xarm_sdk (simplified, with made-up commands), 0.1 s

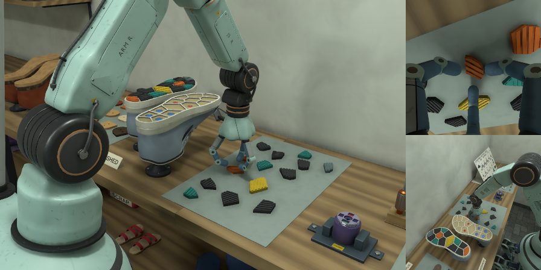R 427 7 20, 0 0 -100, 75 -66 -1, 38, tips 0 -27 133, 23 13 133, -24 14 133. Base. Camera -301 -620 542, 63 66 -41, 72 -70 0
arm.set_servo_cartesian([427.4, 6.9, 20.4, -179.7, 0.0, 48.6])
arm.set_gripper_position(229)
arm.move_thumb(0.0, -27.4, 132.8)
arm.move_index(23.2, 13.4, 132.9)
arm.move_middle(-23.6, 13.6, 132.6)
base.move(0.0, 0.0, 0.0)

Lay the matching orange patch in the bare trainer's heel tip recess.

arm.set_servo_cartesian([427.4, 6.9, 16.4, -179.6, 0.0, 48.4])
arm.set_gripper_position(230)
arm.move_thumb(0.0, -28.0, 132.3)
arm.move_index(24.1, 14.1, 132.6)
arm.move_middle(-24.3, 13.9, 132.2)
base.move(-0.2, 0.2, 0.0)
